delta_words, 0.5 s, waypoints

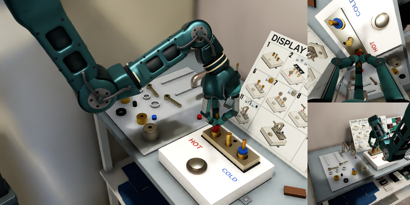R 146 576 698, 0 100 0, -89 0 46, 3, tips 0 -8 151, 8 5 152, -10 6 152. Base. Camera 693, -2 59 80, 100 4 0

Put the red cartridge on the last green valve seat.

R down 15 tipaway 0 open 16t499520487i473488480m528484478 B500500500
